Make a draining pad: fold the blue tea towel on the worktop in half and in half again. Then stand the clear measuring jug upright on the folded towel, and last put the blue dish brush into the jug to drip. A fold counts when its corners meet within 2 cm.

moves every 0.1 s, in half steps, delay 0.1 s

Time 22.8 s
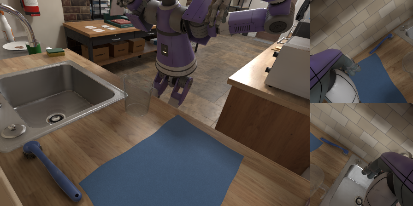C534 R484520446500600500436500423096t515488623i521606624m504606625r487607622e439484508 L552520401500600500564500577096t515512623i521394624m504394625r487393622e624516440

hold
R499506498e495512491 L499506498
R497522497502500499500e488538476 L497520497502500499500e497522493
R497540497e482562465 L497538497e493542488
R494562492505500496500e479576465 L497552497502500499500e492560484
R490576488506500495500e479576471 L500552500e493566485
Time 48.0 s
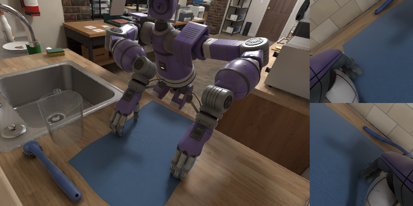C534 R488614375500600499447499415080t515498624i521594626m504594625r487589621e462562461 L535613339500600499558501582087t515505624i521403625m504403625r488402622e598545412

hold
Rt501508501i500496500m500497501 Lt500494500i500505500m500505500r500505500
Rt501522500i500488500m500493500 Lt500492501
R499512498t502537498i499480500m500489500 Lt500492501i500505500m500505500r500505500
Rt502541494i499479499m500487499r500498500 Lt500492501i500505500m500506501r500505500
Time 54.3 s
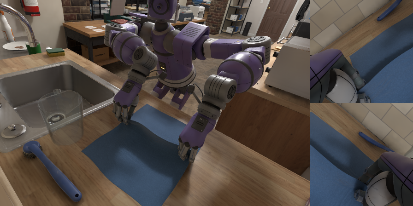C534 R488604375500600500447500415000t520547620i524561627m504556626r488550622e461557462 L535604340500600499558501582001t515467624i521452625m508451624r487451623e599543413

hold
R500500500
Rt500524486i496474488
hold
Ri497473488
hold
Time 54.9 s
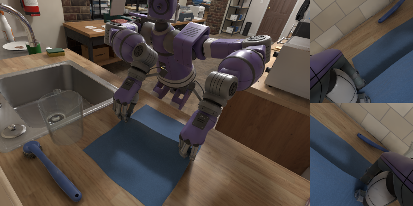C534 R488602375500600500447500415000t518548620i520562627m504555625r488550622e461555462 L535603340500600499558501582001t515467624i521452625m508451624r487451623e599542414

hold
hold
Re501486502
Re507478502
R500488500500502500500 L498488501
R497468500 L497468503500502500500
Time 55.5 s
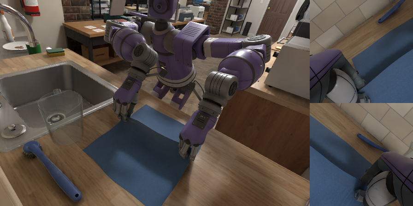C534 R488602375500600500447500415000t519548620i521562627m504555625r488550622e462553462 L535603340500600499558500582001t515467624i521452625m508451624r487451623e599542414

R493442501500504500500 L493440501
R491422502500506500500 L493420501500504500500
R490412503500508500500 L488410502500504500500
R485412504500508500500e519444510 L483408501500506500500
R477410506500508500500e517444512 L473410501502506499500
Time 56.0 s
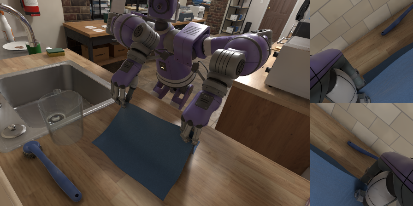C534 R486585376500600500443500418000t519548620i521562627m504555625r488550622e464545463 L533585340500600499560501580001t515467624i521452625m508451624r487451623e598537415

R466414509500510500500e511452514 L460416502502508499500
R454420514500512500500e499462514 L446422500500508500500
R443432518500514500500 L436438500500508500500
R450452528500514500500 L439456508500508500500
R476486540498510501500 L459482523498508501500
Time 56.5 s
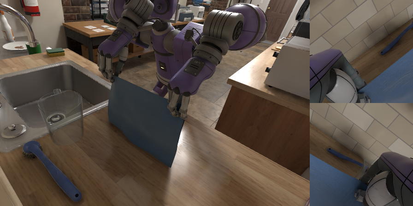C534 R475564379500600500434500424000t519548620i521562627m504555625r488550622e465533467 L520565341500600500566500575001t515467624i521452625m508451624r487451623e587526414

R508516548498506504500 L491508533495504504500
R528536547497502505500 L522530539495502504500
R538544544495500504500 L538544541497500505500
R538548541497500503500 L541550541497500505500
R537550539497500503500 L540550543
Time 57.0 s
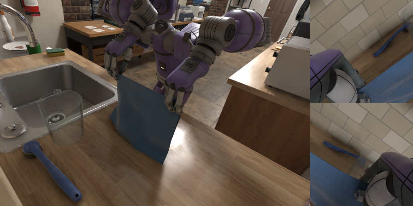C534 R479570391497600496432495427000t519548620i521562627m504555625r488550622e453530472 L522570350497600497567505574001t515467624i521452625m508451624r487451623e594528417

R540552540497500503500 L540552543497500503500
R533546535 L535546536497500503500
R525538528500500503500 L528538529
R522534524 L522534524500502500500
R522532524498500501500 L519534523498502501500
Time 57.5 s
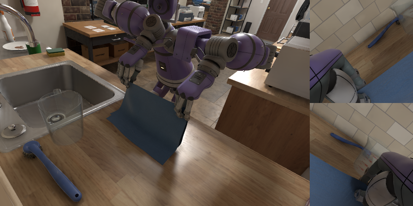C534 R487582400494600494432491427000t519548620i521562627m504555625r488550622e451532472 L530582359494600494568509573001t515467624i521452625m508451624r487451623e610549420

R527540527498500501500e498528488 L524540530
R532548533498500504500e500536484 L531550534498500501500
R535550536497500503500 L539556538498498501500
R536550538497500503500 L541554538497498503500
R537554539498500504500 L541554538497500503500
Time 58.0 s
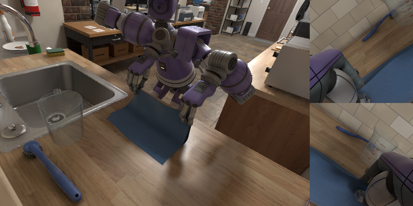C534 R495594408493599491432488428000t519548620i521562627m504555625r488550622e451538470 L537593368491599491567513573001t515467624i521452625m508451624r487451623e607590422

R536554538498500504500e518538481 L540556537
R536554538497500503500e516550479 L540556540497500500500
R535552536497500503500e518548481 L537554539496500501500
R529542533497500503500e520540484 L531542532
R523534525497500503500e514542486 L525534524498500501500
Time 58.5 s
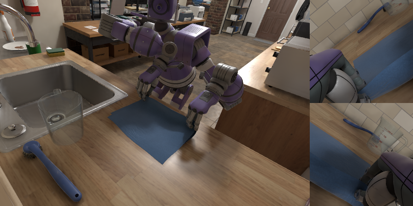C534 R504607417489599488433484428000t519548620i521562627m504555625r488550622e455547465 L547607378489599487567517572001t515467624i521452625m508451624r487451623e607611439

R511524514e505534493 L513520513
Rt500525486r500499500
hold
hold
hold
R502492506m501489494 L507490505
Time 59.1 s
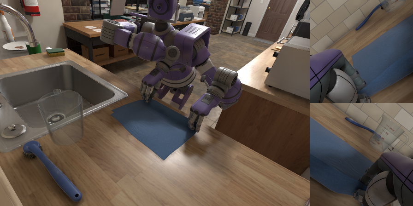C534 R506611420489598487433483428000t520547621i521561627m504554625r488549622e457554463 L549611380488598487567518572001t515467625i521452625m508451624r487451623e607616446

R507480512503502500500 L512478511502502499500
R511470514 L512468511m497510495
R509464508503500500500 L509464508503500500500
R505460503e507466505 L504458505503500497500t505460480i497520489
R500458500503500497500e503450510 L501456502503500497500
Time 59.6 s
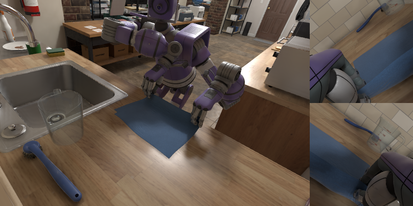C534 R508605422489599488433484428000t520547621i521561627m506554625r488549622e459551463 L552605382489599488567517572000t515467625i521452625m508451624r487451623e608614444

R498460501503500497500e503446513 L500458500503500497500
R500464500503500497500e501450514 L500466500503500497500
R500480500e502472509 L500480500
Re501486504
hold
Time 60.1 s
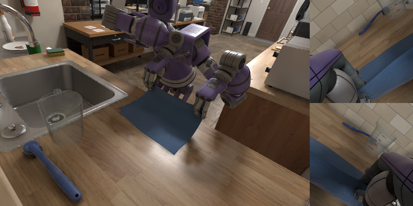C534 R509596423490599491432486428000t520547621i521561627m506554625r488549622e459539466 L552596382491599490568513572000t515467624i521452625m508451624r487451623e610606437

R500500500
hold
R500498500 L500500500
R497484500502498499500e496482508 L500484503502500499500
R496464498505498496500e494462518 L498464504505498496500
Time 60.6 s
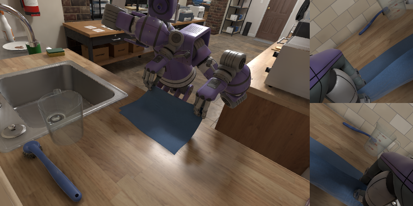C534 R508596423490599491432487427000t520547621i521561627m506554625r488549622e459539466 L552596383491599491568513573000t515467624i521452625m508451624r487451623e610606437

R493442498506496495500e490442529 L499444506508494494500
R492430496508494491500e486440534 L499432506509494492500
R490424498508492491500e486438540 L499424508509494492500
R490424498509492492500e489448537 L499424508509492492500
R492420496509494492500e491458533 L499422508509492492500
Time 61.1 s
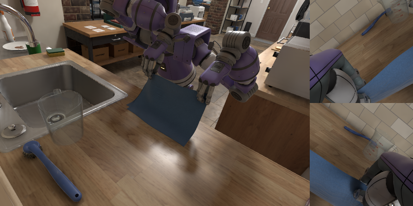C534 R507579422497600497436495423000t520547621i521561627m506554625r488549622e457525474 L552579384497600497564504576000t515467624i521452625m508451624r487451623e612590427

R492424496511494491500e495460532 L498426507509494492500
R492436496508494491500e497464528 L499436506508496494500
R493452498505496493500 L498454504505496496500
R497472497 L500474503503498497500
hold
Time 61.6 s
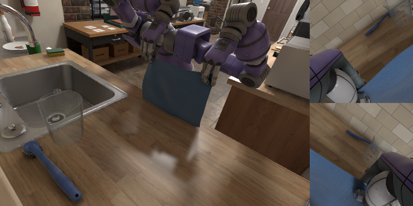C534 R505563422503600504439505421000t520547621i521561627m506554625r488549622e455516481 L552563386503600504560495579000t515467624i521452625m508451624r487451623e613569422

R500500500
Rm499489494 L500500500
hold
hold
hold
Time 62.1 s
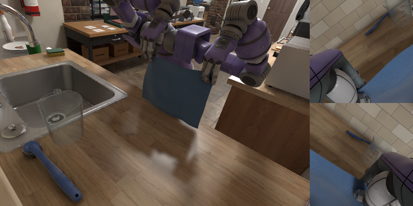C534 R505562422503600504439505421000t520547621i521561627m504554625r488549622e455516481 L552563386503600504561495579000t515467624i521452625m508451624r487451623e613567422

hold
hold
hold
hold
hold
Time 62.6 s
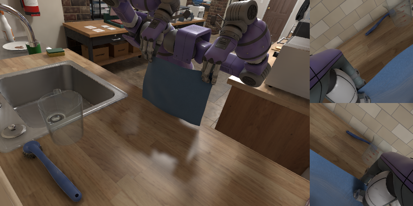C534 R505562422503600504439505421000t520547621i521561627m504554625r488549622e455516481 L552563386503600504561495579000t515467624i521452625m508451624r487451623e613567422

hold
hold
hold
hold
hold
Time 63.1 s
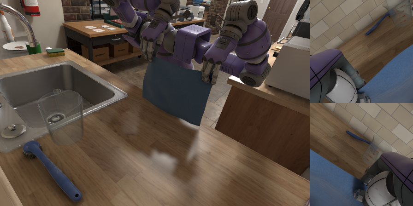C534 R505563422503600504439505421000t520547621i521561627m504554625r488549622e455516481 L552563386503600504561495579000t515467624i521452625m508451624r487451623e613567422

hold
hold
hold
hold
hold
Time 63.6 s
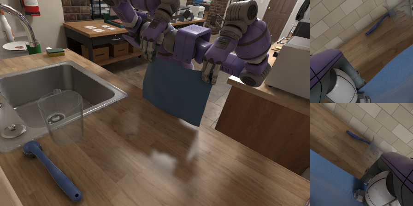C534 R505563422503600504439505421000t520547621i521561627m504554625r488549622e455516481 L552563386503600504561495579000t515467624i521452625m508451624r487451623e613567422

R491510489500498500500 L491510489500498500500
R483520475 L483520475
R476528468 L476528468
R475528466501500502500 L474528465
R471526464 L473526463
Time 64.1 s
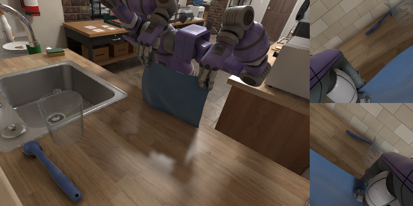C534 R501567417503600504440505420000t520547621i521561627m504554625r488549622e454518480 L548567381503600505560494580000t515467624i521452625m508451624r487451623e613566421

R468524461 L470524460
R466524458 L469524458
R468526457 L468524457
R469528458 L469526458
R468530457e492534484 L469530458
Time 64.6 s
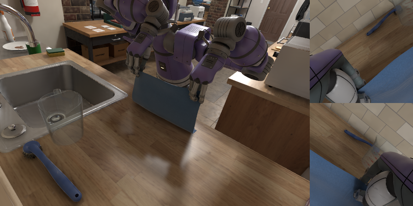C534 R493573406503600505440505420000t520547621i521561627m504554625r488549622e452524476 L540573371503600505560494580000t515467624i521452625m508451624r487451623e611560420

R469534458e489546480 L468536457
R468538457 L468540457
R468542457498500501500 L466542458496500501500
R469542458496500501500 L467542460
R470544460 L470544460497500503500
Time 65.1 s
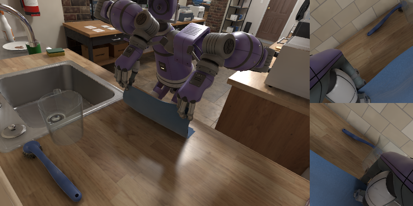C534 R485583395502600504440505420000t520547621i521561627m504554625r488549622e450534472 L532583359503600503560495580000t515467624i521452625m508451624r487451623e607551417

R470546460498500501500e496552483 L470546460
R471548461497500503500e496554483 L471548461
R474550465e498544488 L471548464497500503500
R474550465e501548489 L472550466
R475550466497500503500e503552487 L476552468497500503500
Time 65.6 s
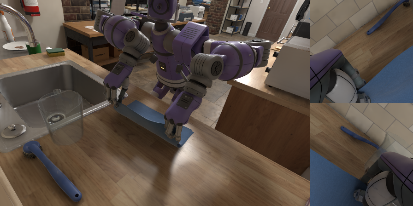C534 R477596385501600502440503420000t520547621i521561627m504554625r488549622e450545468 L524596349502600502560497580000t515467624i521452625m508451624r487451623e599545413

R472552466 L475552466
R474550467e511542488 L475550466497500503500
R480542472497500503500e509542492 L477542472
R485534479e509534492 L482534478
R490520488e506518495 L490518488498498501500
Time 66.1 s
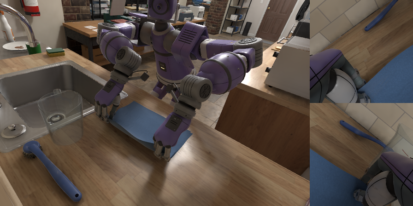C534 R471608376500600501440500420000t520547621i521561627m504554625r488549622e452557465 L518608341501600501560499580000t515467624i522452625m508451624r487451623e589544407

Re500508500
R500498500 L500498500498500501500
hold
hold
hold
R506486508495500504500 L508488507495500504500
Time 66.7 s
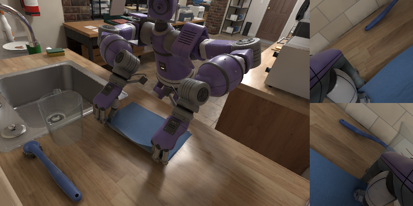C534 R470610375499600500440500420000t520547621i521561627m504554625r488549622e453560464 L517610340500600500560500580000t515467624i522451625m508451625r487451623e587544406

R513472516489500506500 L513474516491500508500
R518464522486500509500 L518464522488502510500
R516464523486500509500 L519464523486502509500
R518468522488500510500 L519468523486500509500
R519470526488500510500 L520470525488500510500
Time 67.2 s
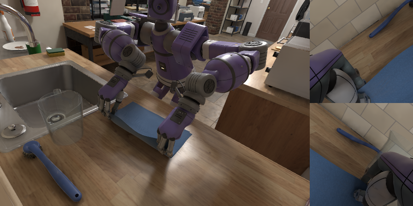C534 R473603379494599491440489421000t520547621i521561627m504554625r488549622e449555466 L520603344494599492560510579000t515467624i522452625m508451624r487451623e597547411

R523474528488500510500 L521474529488500510500
R521480529488500510500t500526485 L521478529488500510500
R522484531488500510500e491498505 L521484529488500510500
R524488532486500509500e491514502 L525488531486500511500
R525492531486500509500e494510499 L526492533486500511500
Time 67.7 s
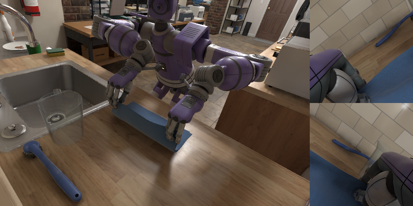C534 R478596386484597479442474423000t520547621i521561627m504554625r488549622e446551468 L525597350485597479558526577000t515467624i521452625m508451624r487451623e610562419

R525496531486500511500e500502500 L526498533488500510500e528584544
R525500531488500510500 L524500532488500507500
R524506532489500509500 L524506532488500507500
R522512531489500509500 L522512531489500509500
R524514530489500509500 L524514530489500509500
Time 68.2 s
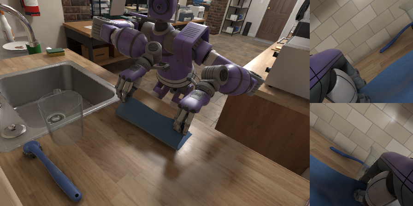C534 R484596394477592468445460427000t520547621i521561627m504554625r488549622e446552468 L531596359476592468555540573000t515467624i521452625m508451624r487451623e617584430

R521516526491500508500 L521516526491500508500
R516516523493500508500e509522492 L516516523492502506500
R510510515 L509512514
R505506506498500501500 L504506505498500501500
hold
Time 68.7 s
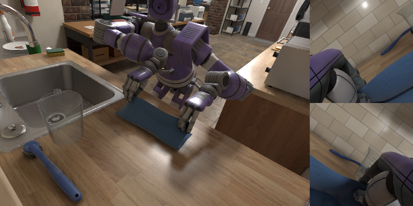C534 R489599400471587461448451430000t520547621i521561627m504554625r488549622e448556467 L536599365470587461553549569000t515467624i521452625m508451624r487451623e619597442

L500500500
hold
L500500500
R503508507498498501500 L506506511498498501500
R507516515495496504500e497520500 L512514524497496503500
R511524520494496505500e500538497 L517520530495496504500
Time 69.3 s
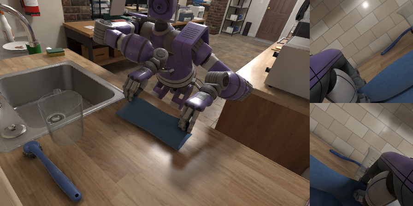C534 R489600400471587460448451430000t520547621i521561627m504554625r488549622e448556467 L536600365470587460552550569000t515467624i521452625m508451624r487451623e619598443

R512526521494496505500e499548498 L517522530494496505500
R511526520494496505500e497542500 L514524527495496504500
R507524515495498504500e500536500 L513526523494496502500
R506524511495498504500e504532499 L511528517494498502500
R506522508e503528500 L509526514495498504500
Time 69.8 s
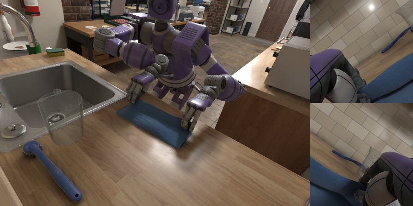C534 R491606405469583454453445431000t520547621i521561627m504554625r488549622e448566466 L540605372469584455547555569000t515467624i521452625m508451624r487451623e618607457

R505516506 L505518509
R503508503498500501500
hold
hold
hold
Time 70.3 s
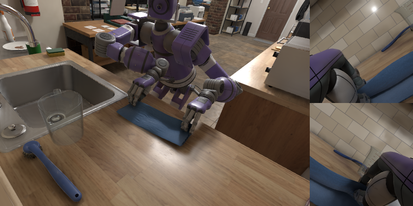C534 R492609406468582453454443432000t520547621i521561627m504554625r488549622e448570466 L541609374468582453546557568000t515467625i521452625m508451624r487451623e618610463

hold
Rt500525486i499474489m501490495 Lt504462482i497519490m497509495r500502499
Rt498513493i499483493m500497497r500506500 Lt502474490i498509496m497502498r500496499
Rt496493501i501497498m500507500r500514501 Lt501494497i500489501m499489500r500490500
Rt496482503i502505499m500512500r500516500 Lt501505500i500484501m500488500r500487499
Rt495480503i501506499m500511500 Lt501508500i501483500m500484501r501491499
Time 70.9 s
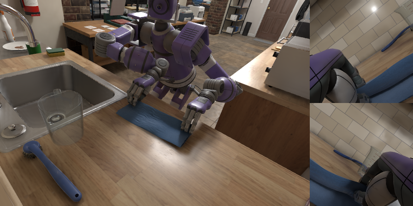C534 R492609406468582453454443432001t519543622i521560625m504558625r488559622e448570466 L541609374468582453546557568003t515463623i521446625m505445624r487444623e618610463

Lm499490501r501492499
Rt499495500m500502500 Li500496500m500495501
Lr500496500
Rt500501500 Li500501500m500501500
hold
R500498503
L501500502
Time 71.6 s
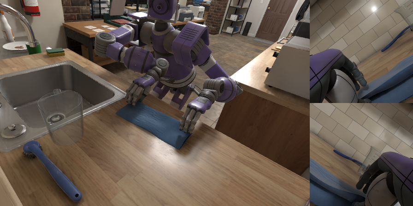C534 R492609406468582453454443432024t515527624i521566625m504567625r488567622e448570466 L541609374468582453546557568025t515473624i521433625m504433625r488433621e618610463

hold
hold
R501500502502500499500 L500498500
R501498502503500497500 L500498503503500497500
R501496504506500495500 L501496504506500495500
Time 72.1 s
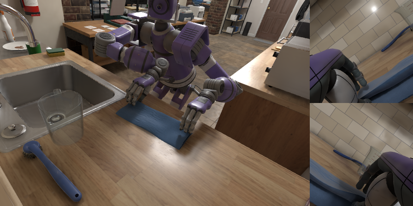C534 R492609407468582453454443432024t515527624i521566625m504567625r488567622e448570466 L541609375468582453546557568025t515473624i521433625m504434625r488433621e618610463

R502496506506500495500 L502496506506500495500
R503496507508500494500 L503496507509500495500
R505496509511500494500 L505496509511500494500
R505496509512500493500 L506496511511500491500
R506498511512500493500 L507496512512500490500
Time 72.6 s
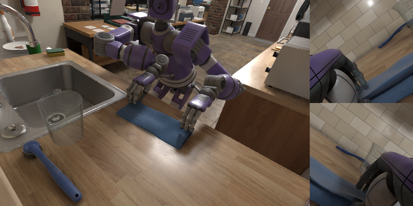C534 R493608409472587459451450428024t515527624i521566625m504567625r488567622e447570467 L542608377472587459548550572025t515473624i521433625m504434625r488433621e620607460

R507498512514500491500 L507496512514500491500
R507498512514500491500 L507498512514500491500
R509498511512500490500e496490501 L507498512514500491500
R510498512512500490500e497484500 L507498512514500491500
R510496512514500491500e497484500 L509498511514500491500
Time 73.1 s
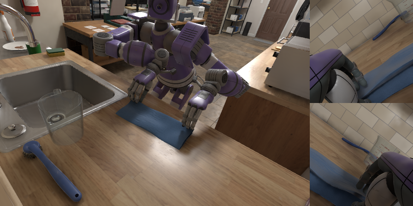C534 R496608412479593469448463423024t515527624i521566625m504567625r488567622e446569467 L544608380479593469552537577025t515473624i521433625m504434625r488433621e622601456

R507496512514500491500e500486500 L509498511512500490500
R507494512514500491500e494482502 L509494511512500490500
R504486512514500491500e494470502 L510482510514500491500
R502468512512500493500e491452505 L512466506512500493500
R494444512508500494500e490426510 L515442496506500495500
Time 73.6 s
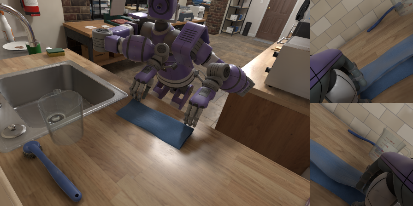C534 R498606416487597481446477419024t515527624i521566625m504566625r488567622e446564467 L547606384487597481554523581025t515473624i521433625m504434625r488433621e623596451

R489424512 L515424490503500497500
R486418511503500497500e492404525 L517420489503500497500
R486422509e495392532 L515424490503500497500
R489438506e500410531 L512440493
R494458505502500499500e502446522 L509460495502500499500
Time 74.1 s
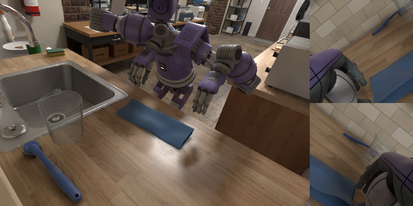C534 R495588419490598485445482419024t515527624i521566625m504566625r488567622e443541473 L551588382490598485555518581025t515473624i521433625m504434625r488433621e622588441

R497480503e499476511 L505480496
Re500494503
R500500500
hold
R499506496502500499500 L497504500502500499500
